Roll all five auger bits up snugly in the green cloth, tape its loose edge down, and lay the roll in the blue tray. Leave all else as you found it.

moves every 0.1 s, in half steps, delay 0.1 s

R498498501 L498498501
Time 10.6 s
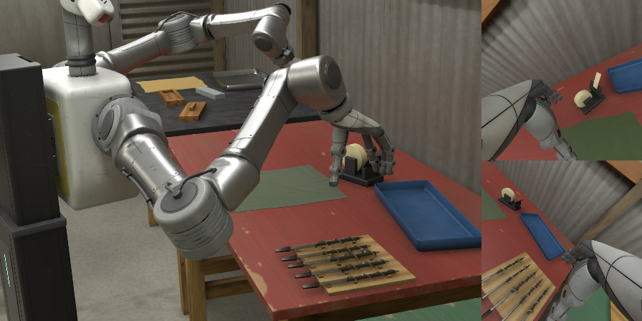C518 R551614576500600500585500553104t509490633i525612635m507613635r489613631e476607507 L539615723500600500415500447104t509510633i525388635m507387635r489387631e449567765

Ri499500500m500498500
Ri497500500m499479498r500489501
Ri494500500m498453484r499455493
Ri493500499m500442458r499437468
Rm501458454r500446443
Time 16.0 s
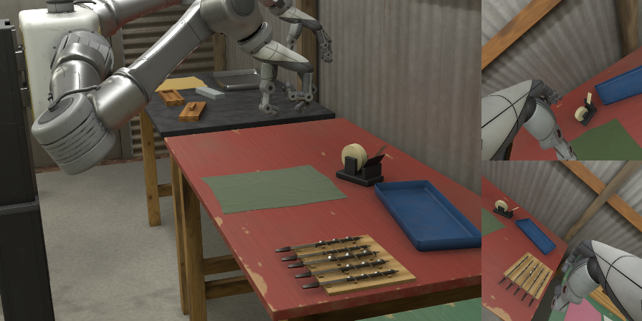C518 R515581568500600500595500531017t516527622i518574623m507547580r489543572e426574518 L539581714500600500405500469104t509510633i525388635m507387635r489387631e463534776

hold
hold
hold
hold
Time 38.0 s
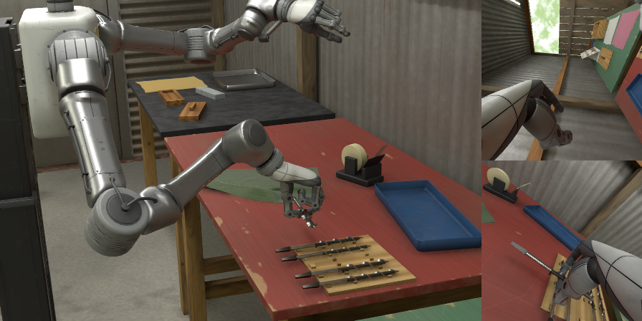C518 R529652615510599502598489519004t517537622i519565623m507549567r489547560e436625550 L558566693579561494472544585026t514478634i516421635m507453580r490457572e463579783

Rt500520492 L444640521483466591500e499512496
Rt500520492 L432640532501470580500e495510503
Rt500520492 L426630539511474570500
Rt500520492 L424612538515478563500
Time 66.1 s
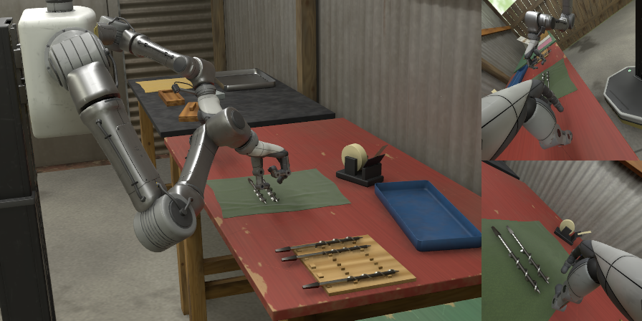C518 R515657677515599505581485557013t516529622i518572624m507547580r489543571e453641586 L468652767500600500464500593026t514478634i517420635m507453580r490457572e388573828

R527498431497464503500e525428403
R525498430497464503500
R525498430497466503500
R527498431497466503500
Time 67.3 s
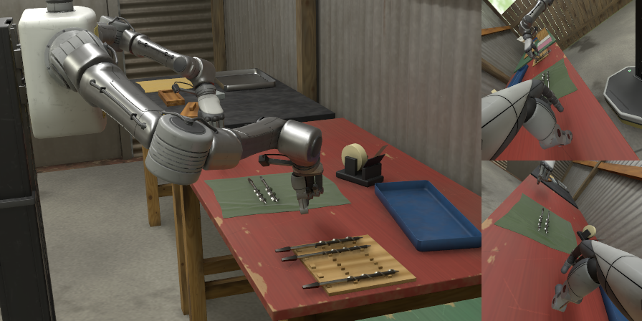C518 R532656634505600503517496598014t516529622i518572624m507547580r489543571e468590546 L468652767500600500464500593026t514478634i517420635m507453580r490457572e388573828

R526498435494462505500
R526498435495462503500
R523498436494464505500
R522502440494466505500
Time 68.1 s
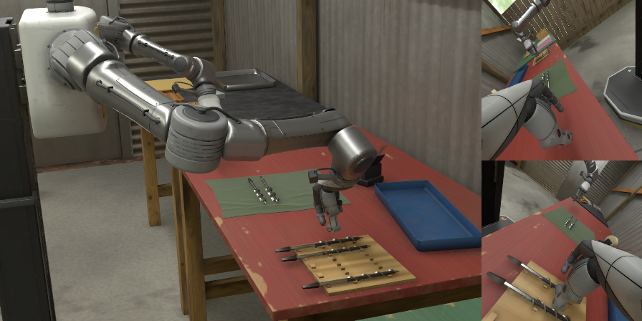C518 R541658611500600499473500596014t516529622i518572624m507547580r489543571e475586550 L468652767500600500464500593026t514478634i517420635m507453580r490457572e388573828

R498498499498500499500
hold
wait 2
R498498501
hold
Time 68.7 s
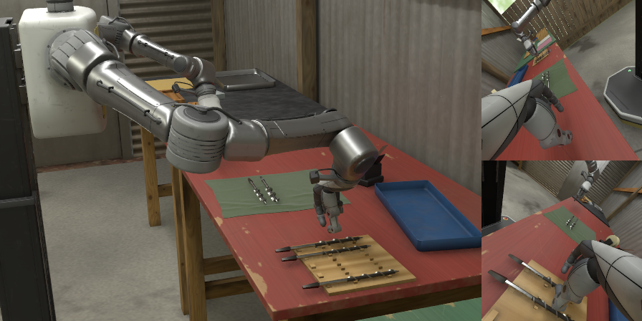C518 R541658611500600499473501596014t516529622i518572624m507547580r489543571e475587551 L468652767500600500464500593026t514478634i517420635m507453580r490457572e388573828

hold
R497514503
R496530505
R497536503
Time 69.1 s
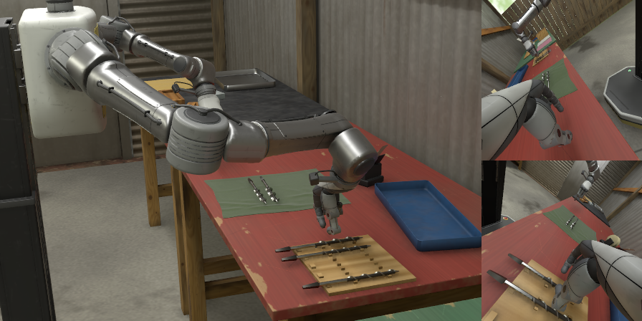C518 R541661611500600499473501596014t516529622i518572624m507547580r489543571e475587551 L468652767500600500464500593026t514478634i517420635m507453580r490457572e388573828

R498534501
R496530499
R496524499
R498514501
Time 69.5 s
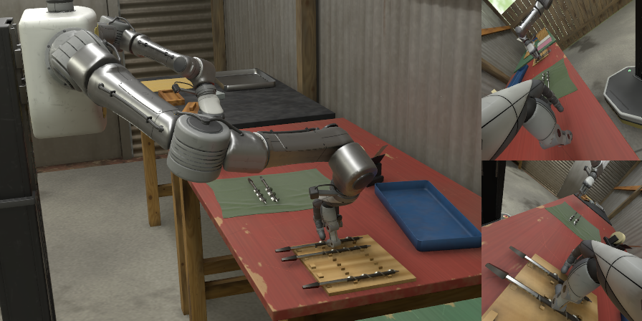C518 R541668611500600499473501596014t516529622i518572624m507547580r489543571e476591553 L468652767500600500464500593026t514478634i517420635m507453580r490457572e388573828

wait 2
Rt500501501
Ri500499501
Rt501505500i501496500
Rt501506500
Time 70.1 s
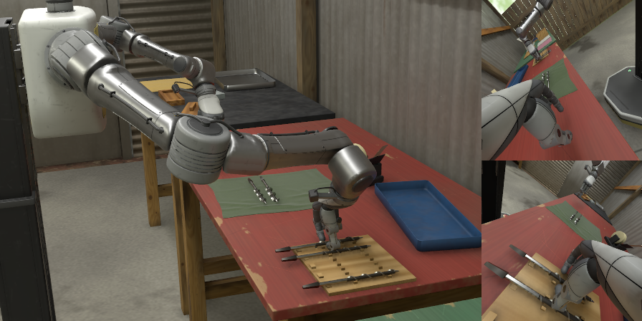C518 R540669612500600499473501596013t516529623i518571623m507547580r489543571e476593554 L468652767500600500464500593026t514478634i517420635m507453580r490457572e388573828

Rt501506499i500495500
Rt501505500i500496501
Rt500500499i500496501
Ri500496501
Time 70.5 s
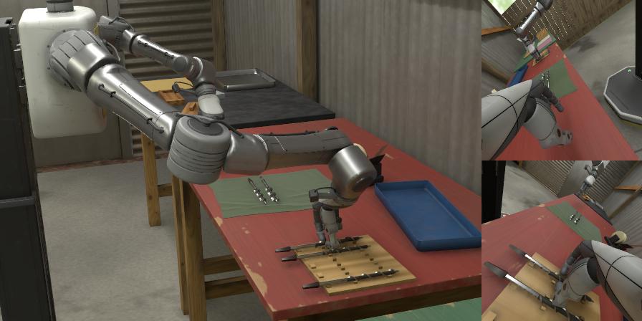C518 R541669612500600499473501596006t517534622i518566623m507547580r489543571e476593554 L468652767500600500464500593026t514478634i517420635m507453580r490457572e388573828

Ri501495500
Ri501495500
Rt500499500i501495500
Rt500503500i500497499
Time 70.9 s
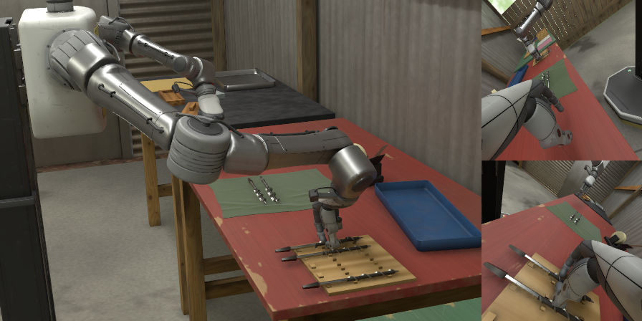C518 R541669612500600499473501596004t517533622i519561624m507547580r489543571e476593554 L468652767500600500464500593026t514478634i517420635m507453580r490457572e388573828

Rt501511497i502491495m500500498r500500498
Rt502519493i503484490m500500496r500500497
Rt502521492i504482489r500500497
R497498497t502520493i503482489m500500497r500500497
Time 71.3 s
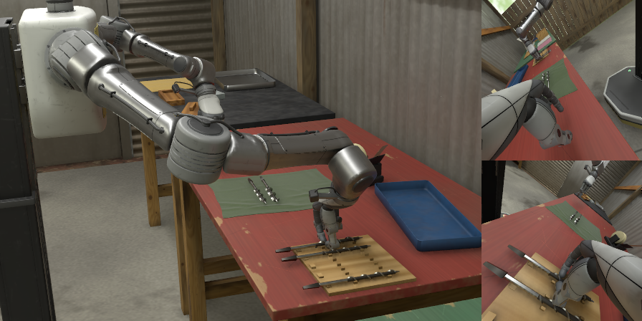C518 R541669612500600499473501596002t517535621i520559623m507547578r489544569e476593554 L468652767500600500464500593026t514478634i517420635m507453580r490457572e388573828

R497488497t502519493m500500497r500500497
R498476499t502519493m500500497r500500497
R498462499t502519493m500500497r500501497
R498454499t502519493m500500497r500501497
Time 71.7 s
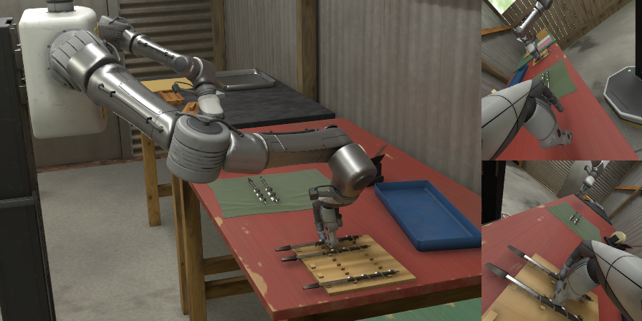C518 R541667611500600499473501596001t517536621i519559623m507547574r489544566e475591553 L468652767500600500464500593026t514478634i517420635m507453580r490457572e388573828

R498450499t502519493m500500497r500501497
R498456501t502519492m500500497r500501497
R498472501t502519492m500501497
Rt502519492r500501499
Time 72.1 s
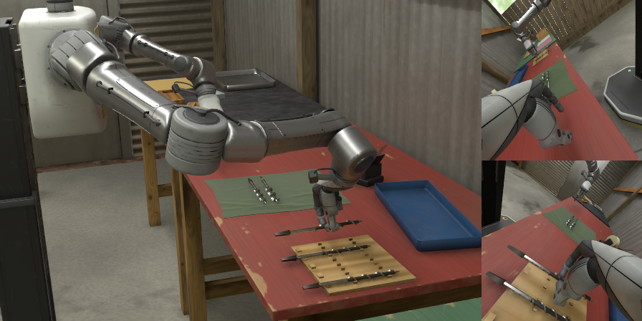C518 R540658611500600499473501596001t517536622i519559623m507547570r489545562e475587551 L468652767500600500464500593026t514478634i517420635m507453580r490457572e388573828

Rt502519493m500501499r500501499
Rt502519493
R497498503t502519493
R487492521501512498500t502519493
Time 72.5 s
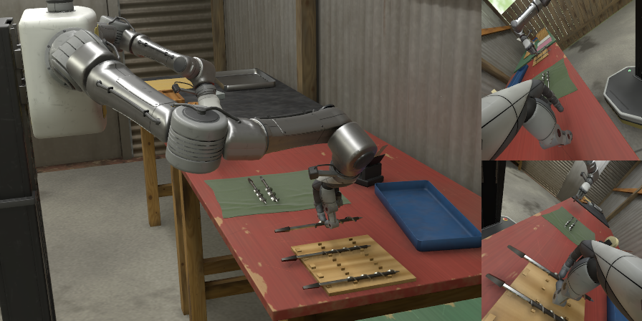C518 R541656612500600499473501596001t517536622i519559623m507548568r489546560e475586551 L468652767500600500464500593026t514478634i517420635m507453580r490457572e388573828

R477488541503524497500t502519493e486490483
R470490554503532497500t502519492
R467494561505534497500t502519492
R466496565505536497500t502519492
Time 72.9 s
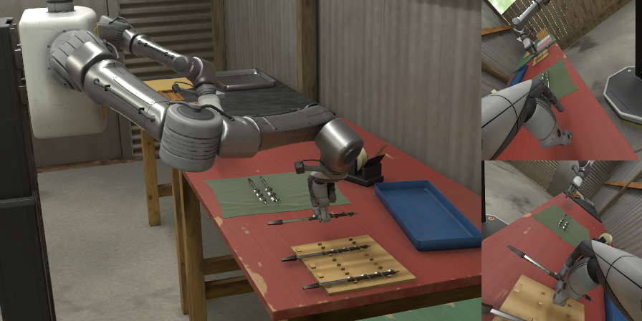C518 R537655619501600499487501599001t517536622i519559623m507548568r489546560e472585547 L468652767500600500464500593026t514478634i517420635m507453580r490457572e388573828

R466498565506538495500t502519493
R466498565506536495500t502519493
R464498566507536496500t502519493i504482490
R464498566507536496500t502519492
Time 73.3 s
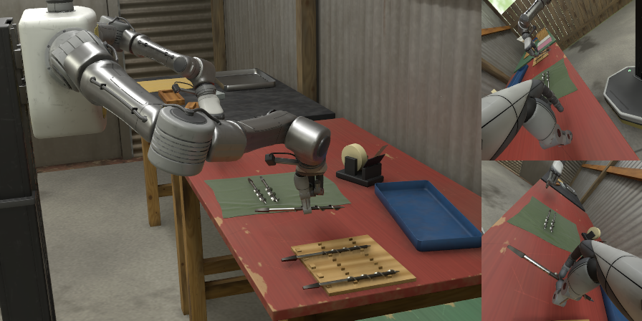C518 R531655633504600501514498599001t517536622i519559623m507548568r489546560e468586545 L468652767500600500464500593026t514478634i517420635m507453580r490457572e388573828

R466498567506536495500t502519492
R466500567506536495500t502519492
R466500565506538495500t502519492
R467498563506538495500t502519492
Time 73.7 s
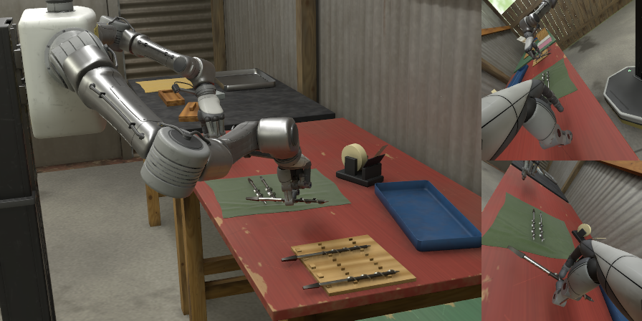C518 R524655647507600504539494592001t517536621i519559623m507548568r489546560e465598547 L468652767500600500464500593026t514478634i517420635m507453580r490457572e388573828

R466498565506536495500t502519492
R466500565506536495500t502519492
R466500565503536497500t502519492
R466500565503538497500t502519492
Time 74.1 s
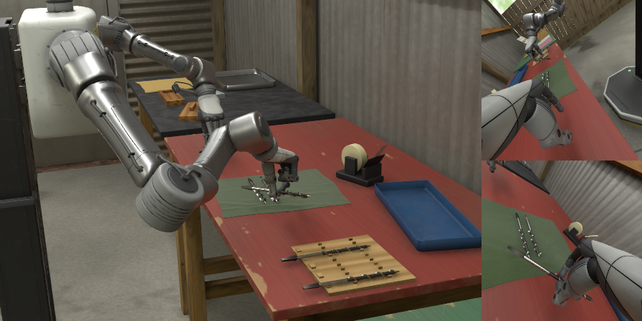C518 R517655661511599506562489577001t517536621i519559623m507548568r489546560e460619558 L468652767500600500464500593026t514478634i517420635m507453580r490457572e388573828

R466500565503536497500t502519492
R466500565503536497500t502519492
R466500565503536497500t502519492
R466500565504536495500t502519492
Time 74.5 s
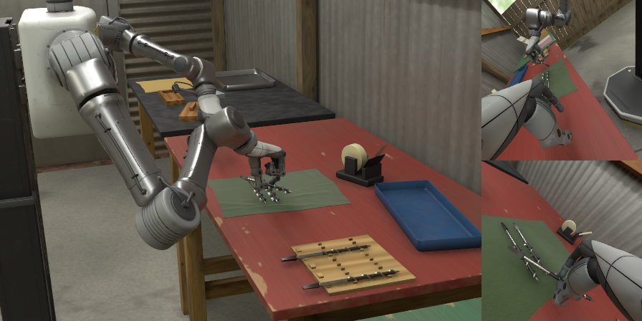C518 R511655674514599505581486558001t517536621i519559623m507548568r489546560e456636578 L468652767500600500464500593026t514478634i517420635m507453580r490457572e388573828

R464500564503536497500t502519492
R464500564503536497500t502519492
R466502565503536497500t502519492
R467514561503534497500t502519492
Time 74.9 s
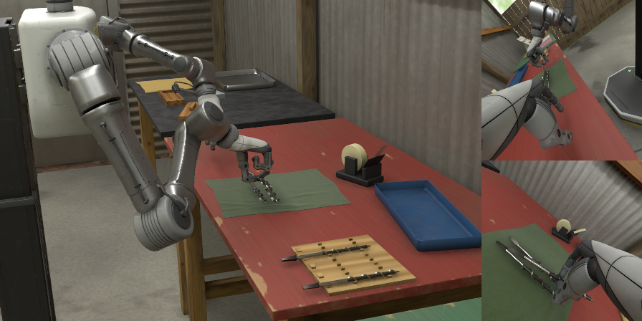C518 R504655688518598504593482533001t517536621i519559623m507548568r489546560e450647601 L468652767500600500464500593026t514478634i517420635m507453580r490457572e388573828

R471528554503530497500t502519492e472516579
R482548534502520499500t502519492e476510539
R492558512t502519492e480506503
R496552499t502519492e487506488
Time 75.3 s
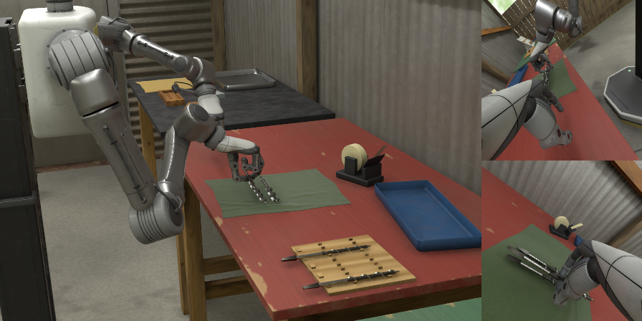C518 R499661700520598502597480512001t517536621i519559623m507548568r489546560e444652617 L468652767500600500464500593026t514478634i517420635m507453580r490457572e388573828

R497536495500500500500t501519492
R499518498t501519492
Rt501519492
Rt501519492
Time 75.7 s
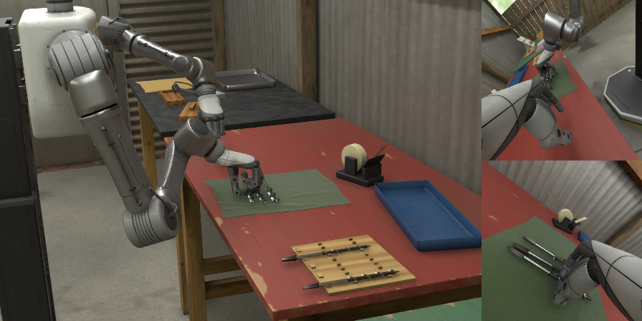C518 R498669700520598502597480511001t517536621i519559623m507548568r489546560e442653615 L468652767500600500464500593026t514478634i517420635m507453580r490457572e388573828

Rt501519492
Rt501519492
Rt501519492
R499498496t501519492
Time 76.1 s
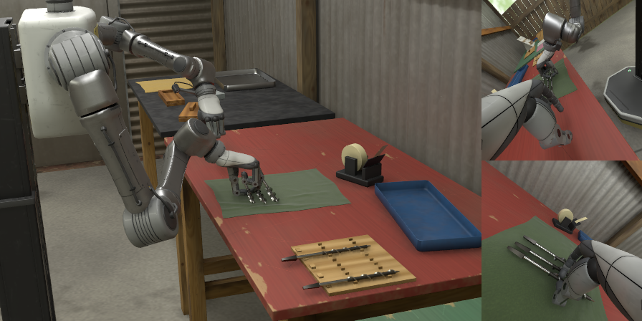C518 R498669700520598502597480512001t517536621i519559623m507548568r489546560e442653615 L468652767500600500464500593026t514478634i517420635m507453580r490457572e388573828

Rt501519492
Rt501519492
Rt501519492
Rt501519492
Rt501519492
Rt501510497i502491496
Rt500501500i500499500
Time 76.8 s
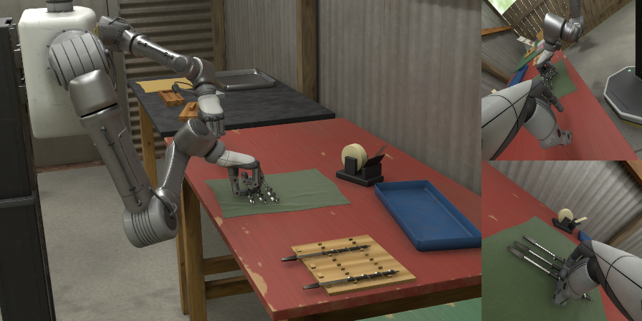C518 R498669700520598502597480512001t517536621i519559623m507548568r489546560e442653614 L468652767500600500464500593026t514478634i517420635m507453580r490457572e388573828

R497498497t500499500i500501500
R495498496
R495488496t500499499i500501499
R497472497t500498500
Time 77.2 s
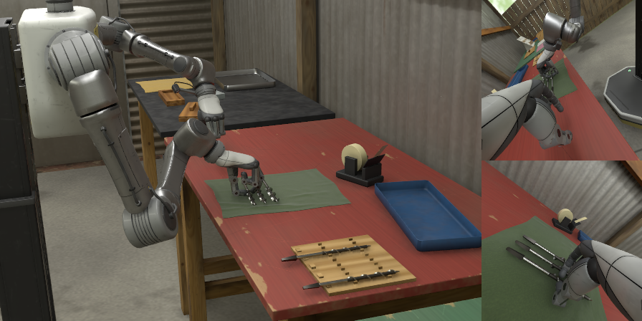C518 R498669700520598502597480512003t517535622i519560624m507548568r489546560e441653614 L468652767500600500464500593026t514478634i517420635m507453580r490457572e388573828

R502452494500498500500t499495500i499506500m500499502r500499502
R508436486500494500500t499494501i499510501m500499506r500499506e528488504
R520444462499486502500m500500506r500497507e534484468
R532468428498474501500t499498500m499500507r500498507e533478416
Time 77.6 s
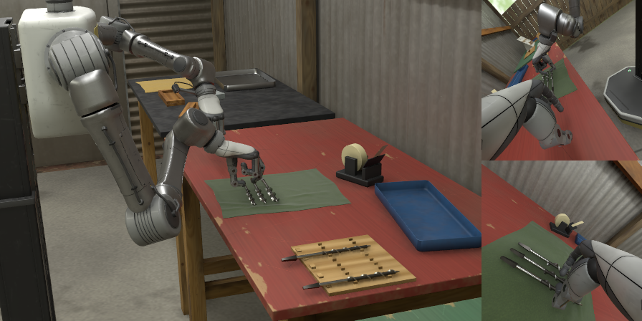C518 R499660698520598503597480514010t516531622i518566623m507547570r489545562e444652615 L468652767500600500464500593026t514478634i517420635m507453580r490457572e388573828

R539490405495466503500t500501500i499502500m499500506r500499505e528470377
R541498397495464503500m500500505r500500504e522458361
R540498399497464503500e519446358
R540498399497462503500
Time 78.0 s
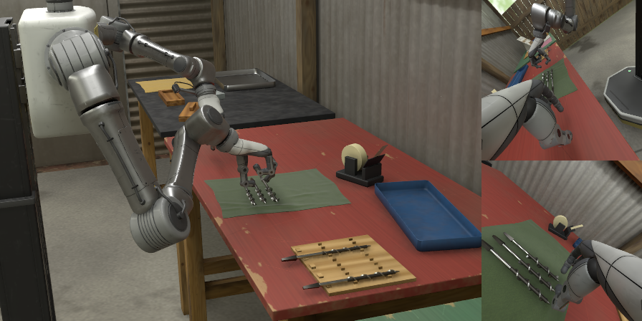C518 R506657681518598504592482535014t516529622i518571624m507547578r489543570e450645592 L468652767500600500464500593026t514478634i517420635m507453580r490457572e388573828

R540498399497462503500
R540498399497464503500
R540498399497464503500
R540498399497462503500
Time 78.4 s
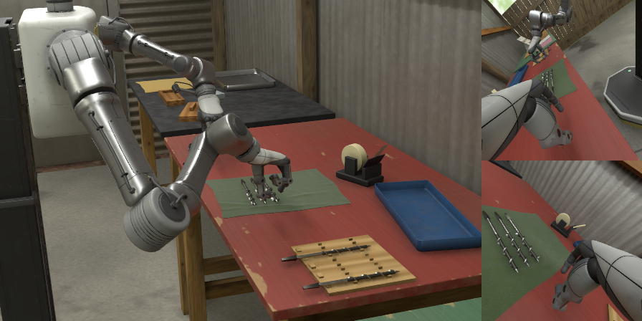C518 R515657660514599505579486560013t516530622i518571624m507547579r489543571e452629564 L468652767500600500464500593026t514478634i517420635m507453580r490457572e388573828

R540498399497462503500e514368402
R540498399497464503500e519360420
R542498400497464503500
R542500400497464503500
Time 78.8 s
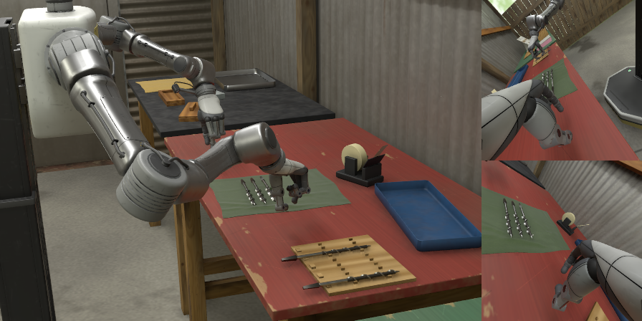C518 R523656639510599506559489580013t516530622i518571624m507547580r489543571e455602543 L468652767500600500464500593026t514478634i517420635m507453580r490457572e388573828

R543500398497464503500
R543498396495464503500e531406495
R543496398494464505500
R537498403494462505500
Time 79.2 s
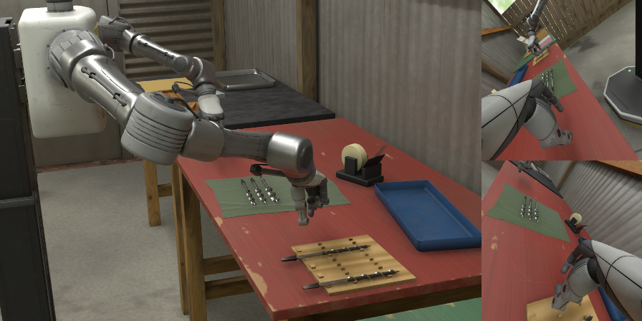C518 R533657618508600505537493593013t516530622i518571624m507547580r489543571e460576537 L468652767500600500464500593026t514478634i517420635m507453580r490457572e388573828

R536498406496462505500
R537500404496462505500
R539500403494462505500
R539500405494462505500
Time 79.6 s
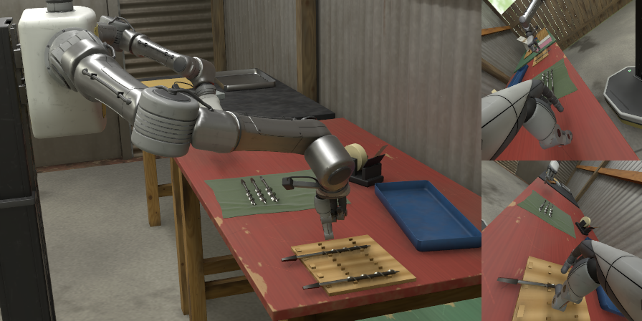C518 R541656596505600504511495599013t516530622i518571624m507547580r489543571e464576539 L468652767500600500464500593026t514478634i517420635m507453580r490457572e388573828

R536502406494462507500
R534502406492462506500
R527506423493468504500
R517514449494478505500
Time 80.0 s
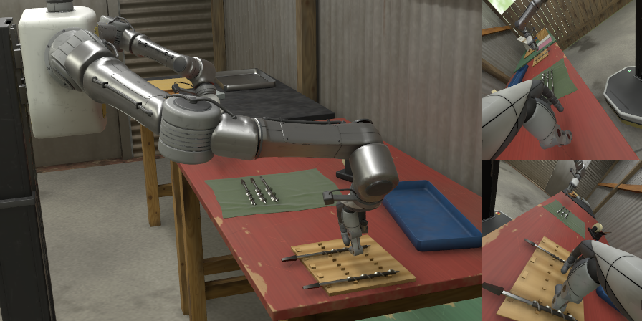C518 R550656576502600502484498599013t516530622i518571624m507547580r489543571e474581548 L468652767500600500464500593026t514478634i517420635m507453580r490457572e388573828

R506516473494488505500
R498508491497494503500
hold
hold
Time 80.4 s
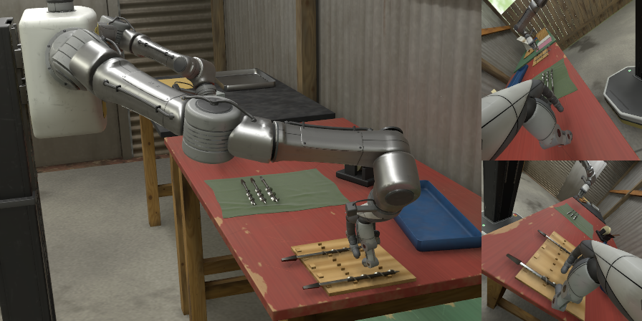C518 R553658568500600501473499596013t516530622i518571624m507547580r489543571e482584556 L468652767500600500464500593026t514478634i517420635m507453580r490457572e388573828

hold
hold
hold
R494500505
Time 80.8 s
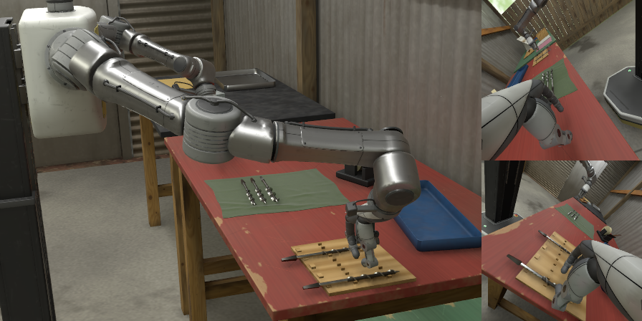C518 R553658568500600500473500596013t516530622i518571624m507547580r489543571e482584556 L468652767500600500464500593026t514478634i517420635m507453580r490457572e388573828

hold
hold
hold
R495514503
